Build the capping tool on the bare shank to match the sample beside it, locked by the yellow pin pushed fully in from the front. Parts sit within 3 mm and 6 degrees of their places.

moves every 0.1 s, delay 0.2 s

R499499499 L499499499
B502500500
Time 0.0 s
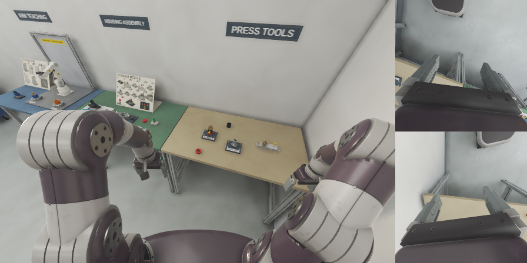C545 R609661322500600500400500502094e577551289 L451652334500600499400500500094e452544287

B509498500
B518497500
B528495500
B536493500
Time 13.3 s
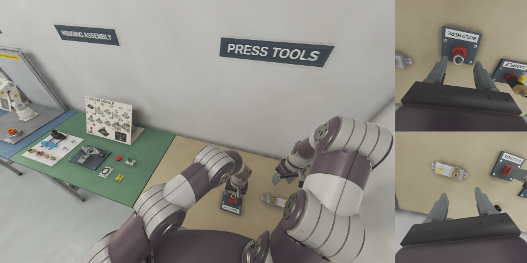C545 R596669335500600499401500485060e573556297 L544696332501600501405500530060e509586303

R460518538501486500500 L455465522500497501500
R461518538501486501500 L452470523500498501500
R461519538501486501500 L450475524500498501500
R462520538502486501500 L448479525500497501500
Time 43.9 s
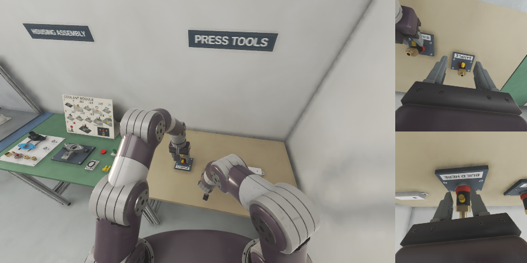C545 R523703362522576561403513518040e522595303 L477671366500600500402500518060e467565316

R499453487e505457484 Le500501501
R500457490500500500500e506462486 Le500501499
R501469494
R501481497
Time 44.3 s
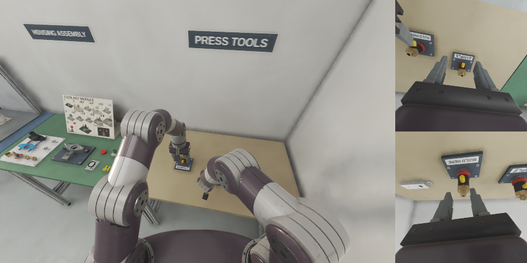C545 R522687358522576562403513518040e523583297 L478671366500600500402500518060e467566317

R500491499
R500497499
hold
hold
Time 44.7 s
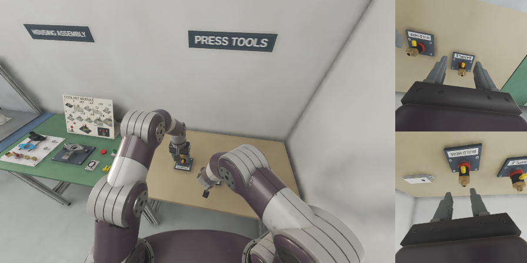C545 R522680357522576561403513518040e525575294 L477671366500600500402500518060e466566317

hold
hold
hold
hold
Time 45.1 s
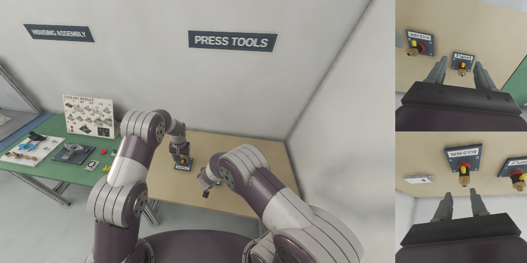C545 R522680357522576561403513518040e525575294 L477671366500600500402500518060e466566317

hold
hold
hold
hold
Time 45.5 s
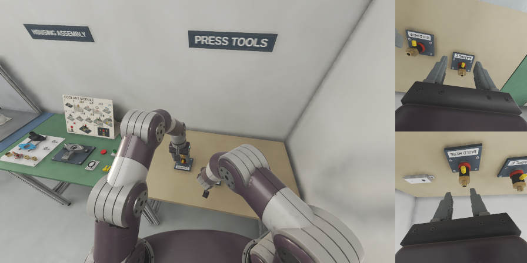C545 R522681357522576561403513518040e525575294 L477671366500600500402500518060e466566316

done
